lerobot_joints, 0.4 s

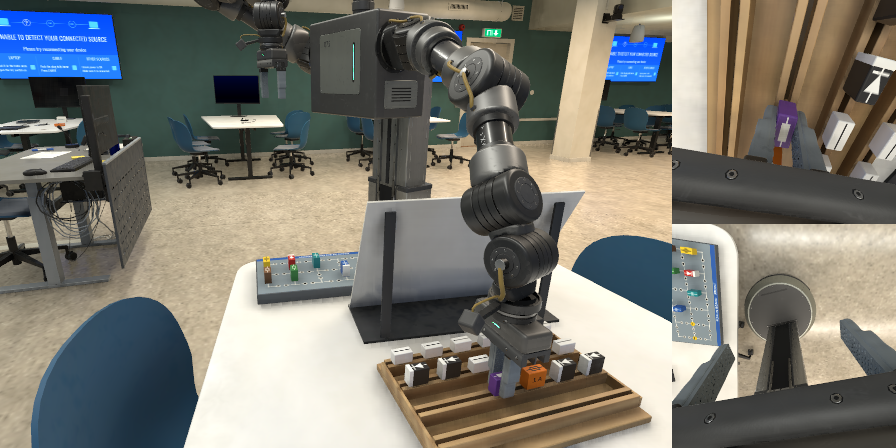R joints 119 14 -79 143 -76 31 -135, 300 -99 455, 0 0 -100, 0 -100 0, 110. L joints 61 66 -125 41 -32 31 -109, 332 774 50, 0 1 -100, -27 -96 -1, 16. Torso joints 831. Base. Camera 817 1072 479, -50 -80 -32, -85 53 0
{"right_j1.pos": 119.3, "right_j2.pos": 14.5, "right_j3.pos": -79.5, "right_j4.pos": 143.2, "right_j5.pos": -75.7, "right_j6.pos": 30.5, "right_j7.pos": -134.6, "right_grip.pos": 100, "left_j1.pos": 61.1, "left_j2.pos": 66.1, "left_j3.pos": -125.4, "left_j4.pos": 41.1, "left_j5.pos": -32.4, "left_j6.pos": 31.3, "left_j7.pos": -108.9, "left_grip.pos": 15, "t1.pos": 830.6, "forward.pos": 0.0, "left.pos": 0.0, "turn_left.pos": 0.0}

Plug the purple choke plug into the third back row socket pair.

{"right_j1.pos": 119.2, "right_j2.pos": 14.6, "right_j3.pos": -79.6, "right_j4.pos": 142.9, "right_j5.pos": -75.8, "right_j6.pos": 30.5, "right_j7.pos": -135.0, "right_grip.pos": 100, "left_j1.pos": 75.1, "left_j2.pos": 71.1, "left_j3.pos": -120.1, "left_j4.pos": 52.4, "left_j5.pos": -50.1, "left_j6.pos": 20.8, "left_j7.pos": -112.9, "left_grip.pos": 0, "t1.pos": 830.2, "forward.pos": 0.0, "left.pos": 0.0, "turn_left.pos": 0.0}
